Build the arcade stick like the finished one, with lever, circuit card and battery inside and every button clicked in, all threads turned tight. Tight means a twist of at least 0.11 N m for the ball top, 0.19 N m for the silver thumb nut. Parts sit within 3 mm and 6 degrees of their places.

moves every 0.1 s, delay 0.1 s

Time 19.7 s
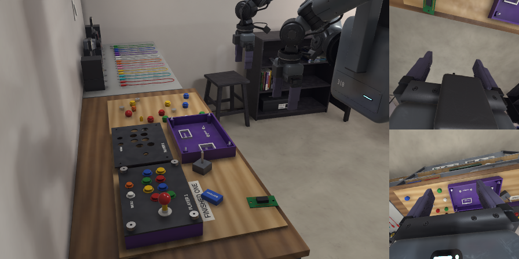C528 R546612599500600500526500403094e611527636 L568614503500600500474500597094e612510445

hold
R500498500 L500498500
R500494500e500494500 L500494500e500494500
R500489500e500488500 L500489500e499488500
R500484500e499483500 L500484500e499483500
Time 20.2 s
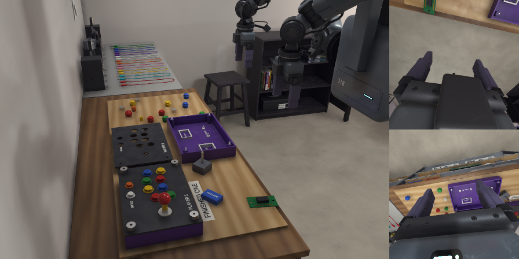C528 R546609599500600500526500403094e611525636 L568610503500600500474500597094e612508445

R500479500e500480500 L500479500e501480500
R500474500e502478499 L500474500e503478500
R500475500e502478499 L500476500e502479500
R500479500e500479500 L500479500e500480500
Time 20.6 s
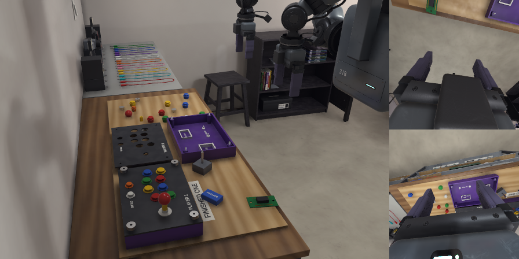C528 R546599599500600500526500403094e612515636 L568600503500600500474500597094e613498445

R500481500e499480500 L500480500e499480500
R500480500e500480500 L500480500e500480500
R500480500e500480500 L500480500e500480500
R500481500e500480500 L500481500e499480500
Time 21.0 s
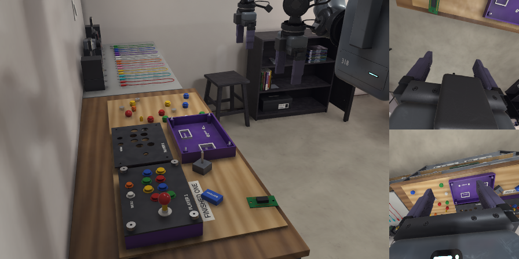C528 R546590599500600500526500403094e612506636 L568591503500600500474500597094e613489445

R500481500e500480500 L500481500e499480500
R500480500e500480500 L500480500e500480500
R500480500e500480500 L500480500e500480500
R500480500e500480500 L499480500e500480500
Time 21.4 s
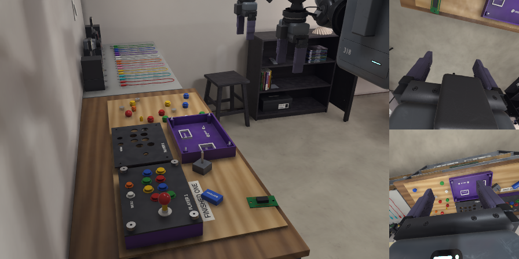C528 R546581599500600500526500403094e612497636 L568582503500600500474500597094e613480445

R500481500e499481500 L500481500e500480501
R500481500e500481500 L500481500e500480500
R500480500e500480500 L500480500e500480500
R500479500e500480500 L500479500e500480500
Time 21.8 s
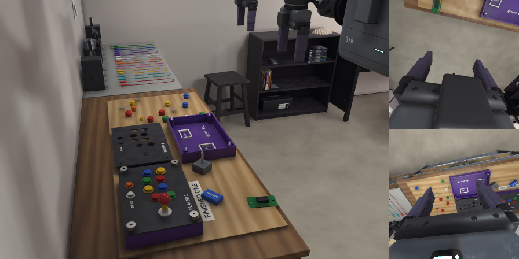C528 R546572599500600500526500403094e612488636 L568573503500600500474500597094e613472445

R500480500e500480500 L500481500e499480500
R500484500e498481501 L500484500e497481501
R500490500e497486502 L500490500e496485501
R500496500e498494501 L500496500
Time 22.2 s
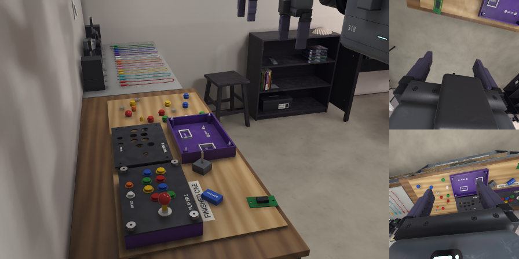C528 R546565599500600500526500403094e611480636 L568567503500600500474500597094e612463445

hold
hold
hold
hold
L500499500
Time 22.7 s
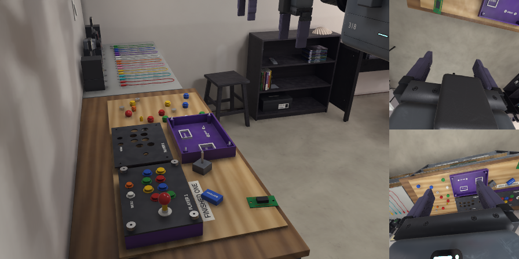C528 R546565599500600500526500403094e611480636 L568566503500600500474500597094e612463445

B503497500
B508491500
B515483500
B521475500
B527468500
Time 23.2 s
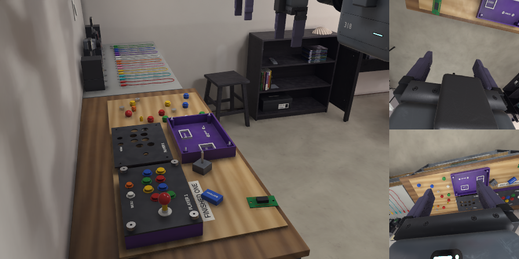C528 R541565603500600500526500403094e603480641 L562566507500600500474500597094e605463450

B533462500
B537457500
B540453500
B542451500
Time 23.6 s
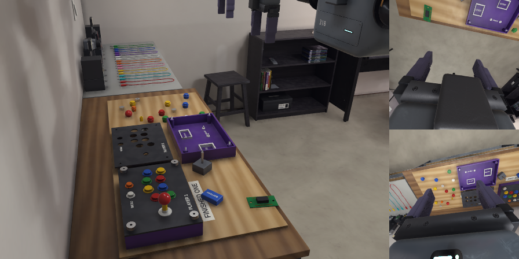C528 R522565616500600500526500403094e583480655 L543566520500600500474500597094e584463464

B543450500
B543450500
B542451500
B540454500
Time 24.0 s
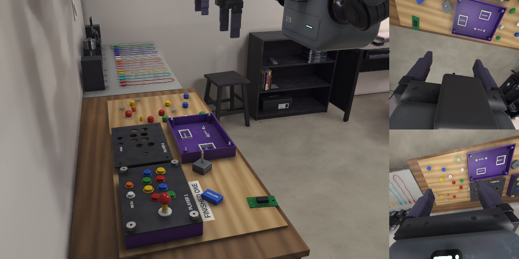C528 R497565633500600500526500403094e559480672 L519566537500600500474500597094e560463481

B537457500
B533462500
B528468500
B522474500
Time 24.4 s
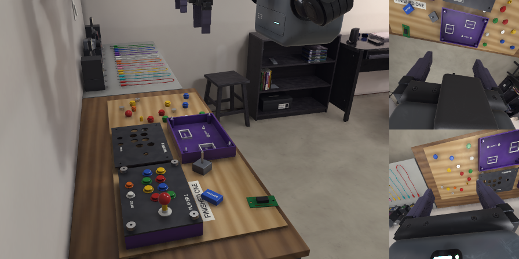C528 R477565647500600500526500403094e540480685 L499566551500600500474500597094e541463494

B516481500
B510488500
hold
hold
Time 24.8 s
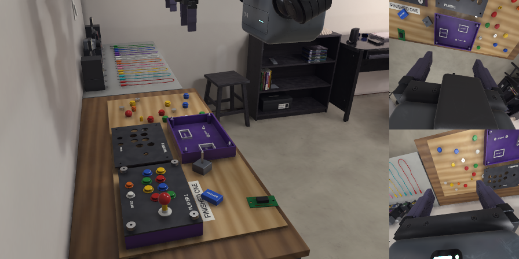C528 R469565652500600500526500403094e534480689 L491566556500600500474500597094e535463498

hold
hold
hold
L500503499500499500472
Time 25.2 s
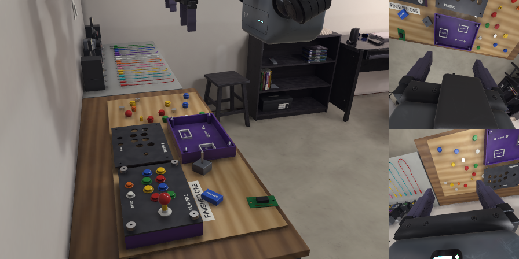C528 R470565652500600500526500403094e534480689 L491566556500600500474500597094e535463498

L502516492500497500500
L505532483500494500500
L507545476500491500500
L507553472500489500500
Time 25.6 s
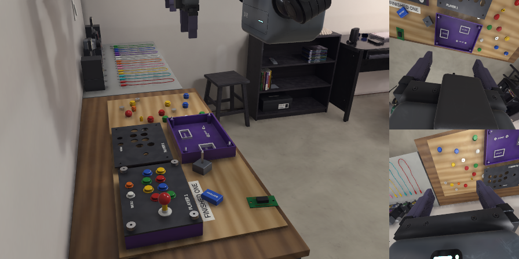C528 R469565652500600500526500403094e534480689 L493579549500600500466500594074e530467494

L508556471500488500500e475521490
L508556471500488500500e474523491
L508556471500488501500
L508556470500488501500e467543476
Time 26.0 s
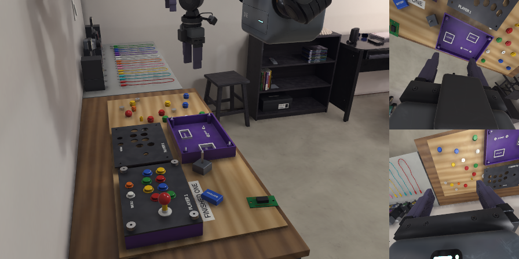C528 R469565652500600500526500403094e534480689 L496601538501600500451500587066e517478490

L508556470500489500500e466560460
L508556470500489500500e473572451
L508557471500488501500e484578450
L507556471500488501500e496580452
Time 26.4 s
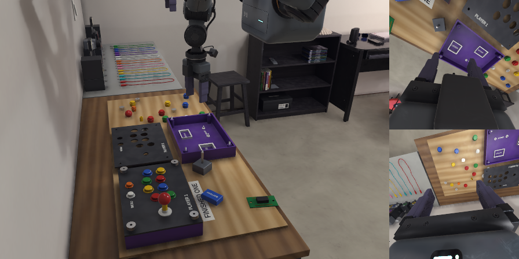C528 R469565652500600500526500403094e534480689 L500627525500600500436500577066e506509470

L507556471500488500500e507577456
L507554471499489500500e515568463
L507545476499491500500e515549475
L505532483500493501500e514531482
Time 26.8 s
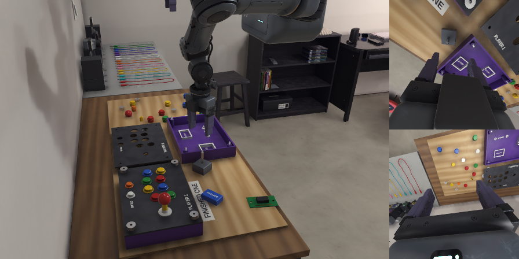C528 R469565652500600500526500403094e534480689 L503651512501600500424501565066e511538453

L502517491e509516489
L501504497500499500500e504506496
L499499501
hold
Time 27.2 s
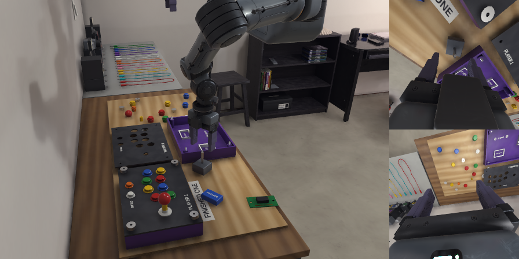C528 R469565652500600500526500403094e534480689 L504657509500600500421500561066e513542451

L500502500
L499511500
L500520501
L500526501
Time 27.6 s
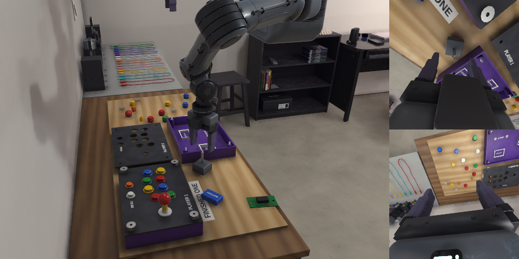C528 R469565652500600500526500403094e534480689 L504661509500600500421500561066e513546452

L500527500
L500525500
L500522501
L500520501
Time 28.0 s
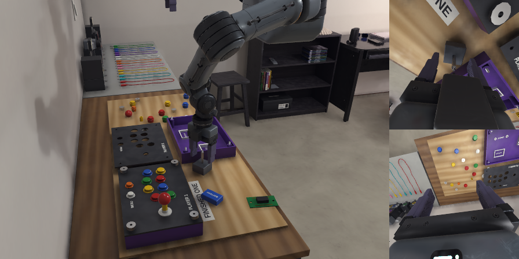C528 R469565652500600500526500403094e534480689 L504672509500600500421500561066e512553454

L500516500500500500478
L500509499
hold
hold
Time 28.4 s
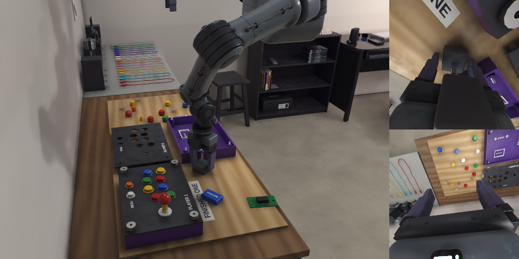C528 R469565652500600500526500403094e534480689 L504678509500600500421501561059e512556455

hold
hold
L500497500
L500483500500500500493
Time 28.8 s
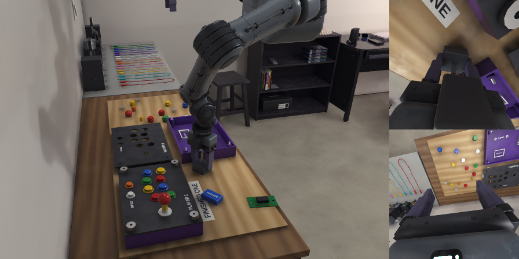C528 R469565652500600500526500403094e534480689 L504677509500600500421501561050e512556455

L500468502500499501504
L500463507500494500500
L503466517500486500500
L506479536500472500500e484500520
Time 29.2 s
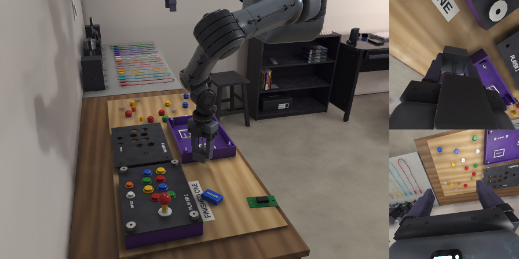C528 R469565652500600500526500403094e534480689 L505663513500600500415500552050e511548454

L509494552500461500500e476516537
L510505558500456500500e477528545
L509513553500456500500e484533543
L506520535501468500500e494530531
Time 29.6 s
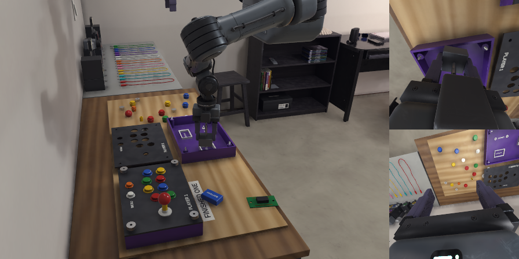C528 R469565652500600500526500403094e534480689 L508664536500600499400500492050e502559472

L503523518501481500500
L501515506500491500500
L501505502
hold
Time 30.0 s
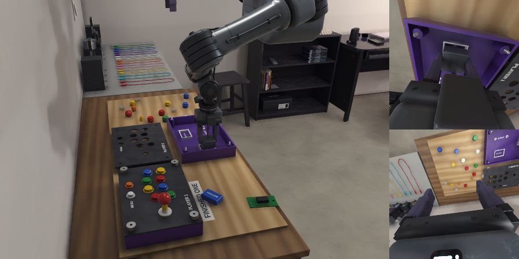C528 R469565652500600500526500403094e534480689 L509671541500600500403500475050e502566477

hold
hold
hold
L500502499
L500505499
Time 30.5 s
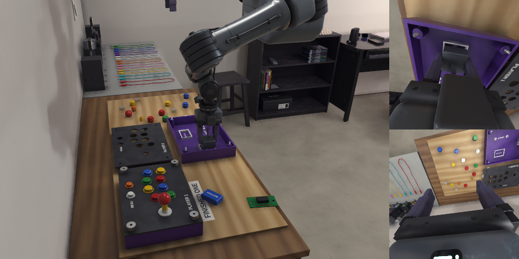C528 R469565652500600500526500403094e534480689 L509671541500600500403500475050e503566476

L501506500
L500505500
hold
hold
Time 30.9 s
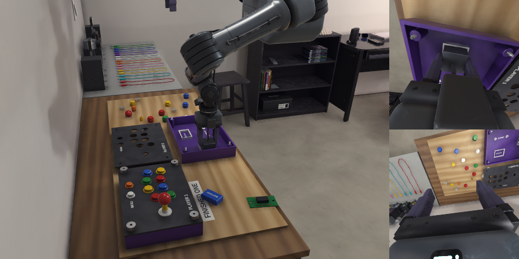C528 R469565652500600500526500403094e534480689 L509673541500600500403500475050e503567477

hold
L500504500
L499509500500500500510
L500507500500500500508
hold
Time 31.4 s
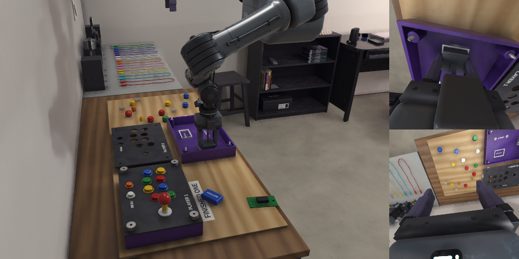C528 R469565652500600500526500403094e534480689 L509676541500600500403500475050e503569477

L500500500
hold
hold
L500498499
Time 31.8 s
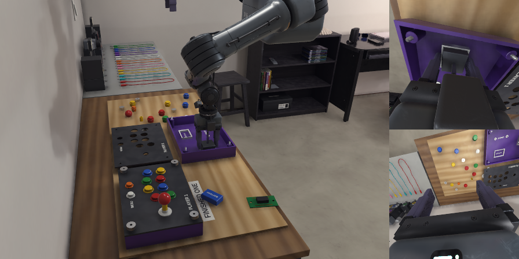C528 R469565652500600500526500403094e534480689 L509676541500600500403500475058e503569477

L500486497
L500475491500498500500
L500478473500493500500
L501487454500488500500
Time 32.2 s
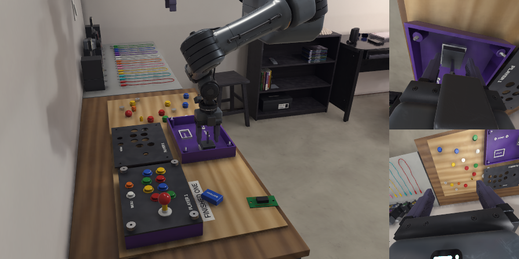C528 R469565652500600500526500403094e534480689 L509668535500600500405500470058e504563470

L502494443500485500500
L502498441500484500493
L502502441500484500500
L501504440500485500500e542486457
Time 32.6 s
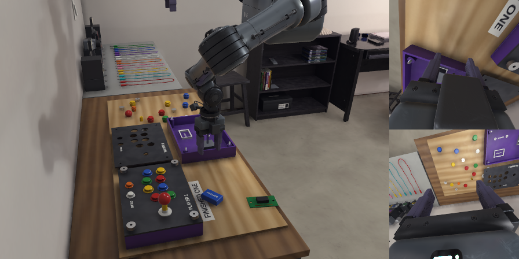C528 R469565652500600500526500403094e534480689 L510667510500600500414500448058e520558447

L501505440500485500500e544487462
L501505441500484500500e544488467
L502506442500485500500e548494471
L502505444500486500500e547498477
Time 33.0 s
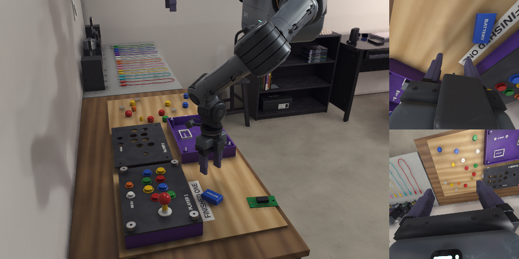C528 R469565652500600500526500403094e534480689 L511669483500600500429500430051e540553432

L502504454500488500500
L501503468500491500500
L500502484
hold
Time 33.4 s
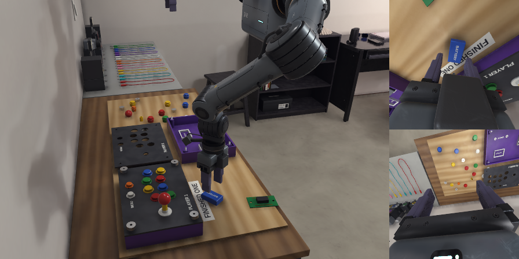C528 R469565652500600500526500403094e534480689 L512670468500600500439500421051e551552428

L499500500
hold
L500501500
L500510500
L500520500
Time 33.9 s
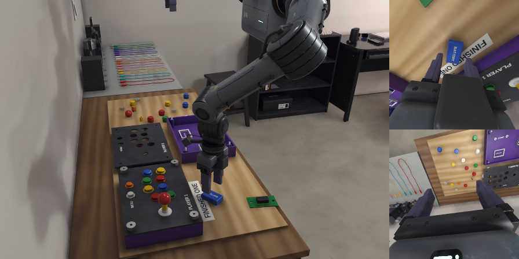C528 R469565652500600500526500403094e534480689 L511671468500600500439500421051e550553428

L500521500
L500517500500500500479
L501509500
hold
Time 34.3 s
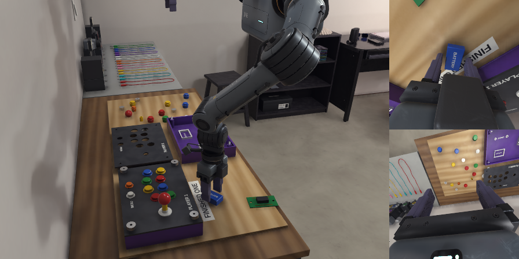C528 R469565652500600500526500403094e534480689 L511679468500600500439500421051e548557430

L500500500
hold
hold
L499498502
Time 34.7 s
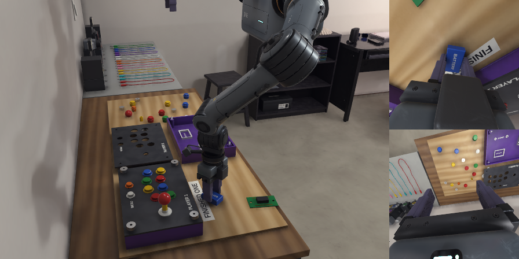C528 R469565652500600500526500403094e534480689 L512679468500600500439500421035e548557430

L497488510500502500494
L495477522500504500500
L490475539500507500500
L487479553500510500500e462500518
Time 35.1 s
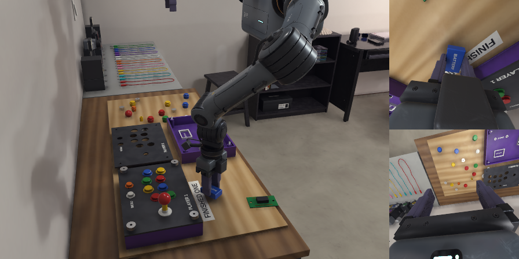C528 R469565652500600500526500403094e534480689 L510673475500600500435500424035e544555431

L485482560500511500500e453502526
L486483560500510500500e453503530
L487483559500510500500e454503535
L486483559500511500500
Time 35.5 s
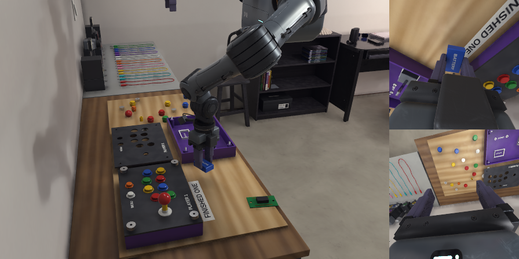C528 R469565652500600500526500403094e534480689 L503664504500600500423500437035e523556444

L485487560500512500500
L486494561500512500500
L486503561500511500500
L486510560500510500500
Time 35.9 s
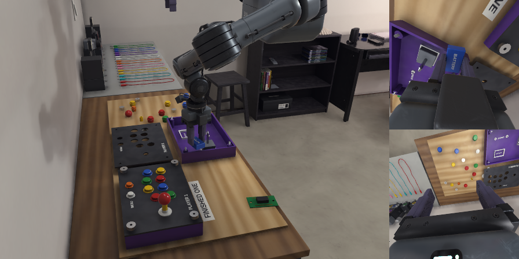C528 R469565652500600500526500403094e534480689 L497660528500600500413500450035e506559466

L486513560500510500500
L486513561501511500500
L486513561501511500500
L486514557500510500500
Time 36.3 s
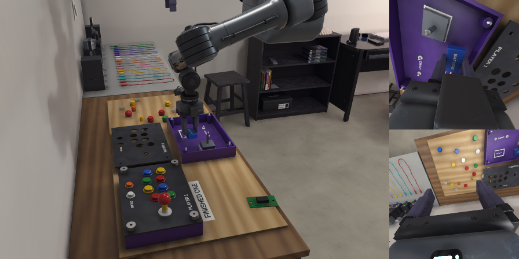C528 R469565652500600500526500403094e534480689 L491666555501600500407500464035e498565493

L490516543500507501500
L494516526500505501500
L497511510
L498503503501501500500
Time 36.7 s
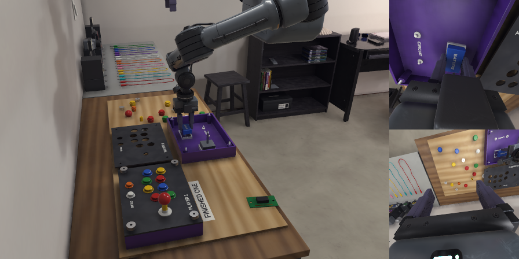C528 R470565652500600500526500403094e534480689 L487673571500600499403500474035e498569508

hold
hold
hold
L500500500
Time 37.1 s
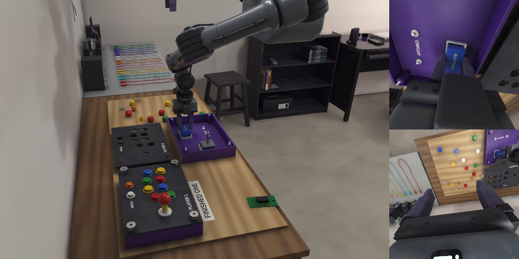C528 R469565652500600500526500403094e534480689 L487673571500600500403500475035e498569508

L500502500
L500504500
L500505500
L500505500
L500504500
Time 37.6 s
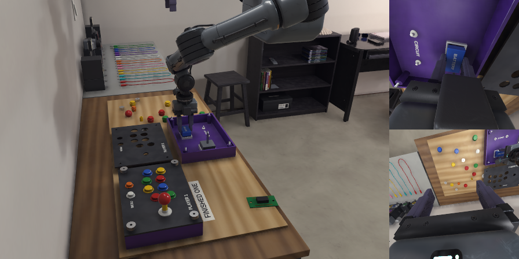C528 R469565652500600500526500403094e534480689 L487675571500600500403500475035e498570508

hold
hold
hold
L500502500
L500505500500500500510
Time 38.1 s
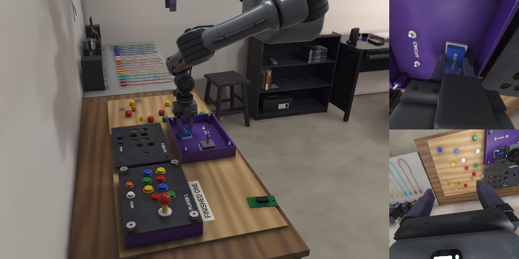C528 R469565652500600500526500403094e534480689 L487676571500600500403500475035e498571508

L500504500500500500508
hold
hold
hold
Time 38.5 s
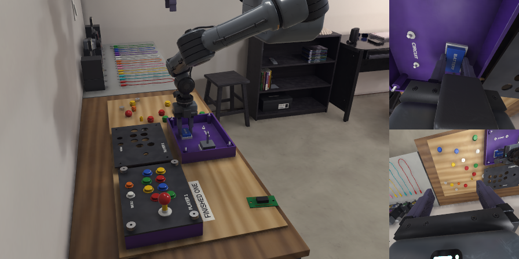C528 R469565652500600500526500403094e534480689 L487677571500600500403500475043e498571509

hold
L500497499
L503484495500497500500
L508471487500494500500
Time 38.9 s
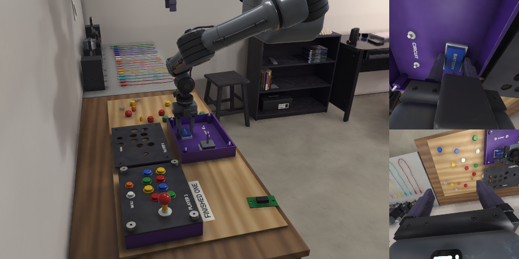C528 R469565652500600500526500403094e534480689 L487674571500600500404500473043e498570507

L517467471500488500500e496483463
L526468457499483500500
L530470450500480500500e503478447
L531474448500479500491e507477446
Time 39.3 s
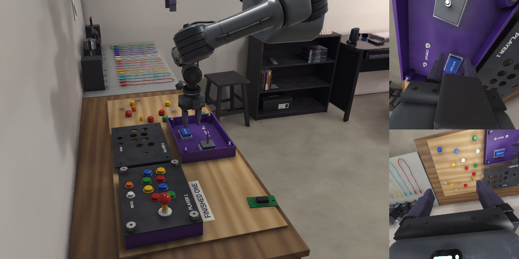C528 R469565652500600500526500403094e534480689 L497660554499600500413499451043e498562487

L533482445500479499500e515485447
L535491444500478499500e523492443
L535501442500478499500
L535508443500479499500
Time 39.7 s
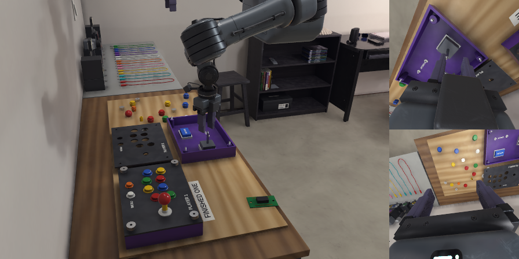C528 R469565652500600500526500403094e534480689 L512655529500600500433500425034e508557462

L535513445500479499500
L534514445499479500500
L533515444499479500500
L533515444500479500500e571492454
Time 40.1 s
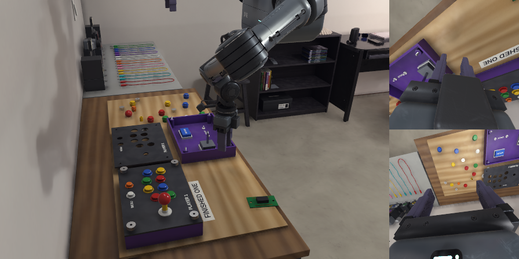C528 R469565652500600500526500403094e534480689 L527661505500600500461500408034e532559438

L534515444500479500500
L533514445500479500500e587490469
L533514444500479500500
L533514445500480500500
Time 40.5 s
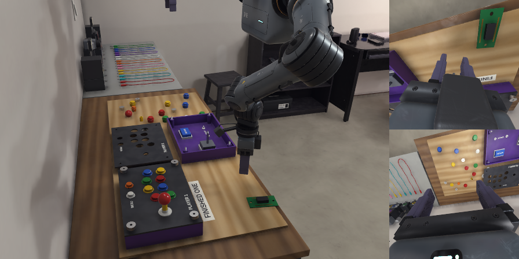C528 R470565652500600500526500403094e534480689 L542668480500600500492500400034e568553424

L527511455500484500500
L519508468500488500500
L509505483
L503501495500498500500
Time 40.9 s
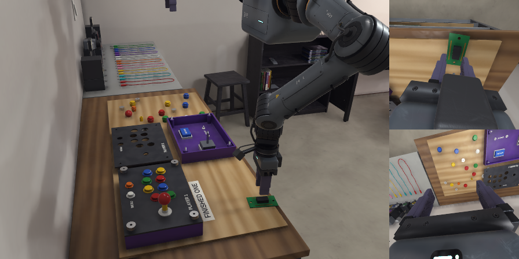C528 R470565652500600500526500403094e534480689 L551672465500600500511500401034e585548424

hold
hold
L499511500
L499522500
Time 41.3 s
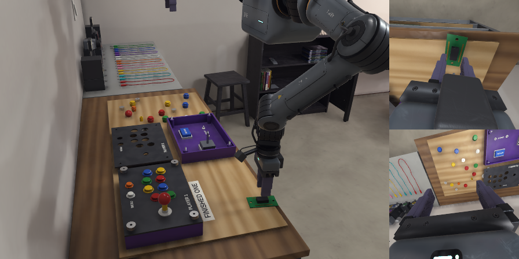C528 R470565652500600500526500403094e534480689 L551673465500600500511500401034e584549424

L500522501
L500517500500500501480
L500510500
hold
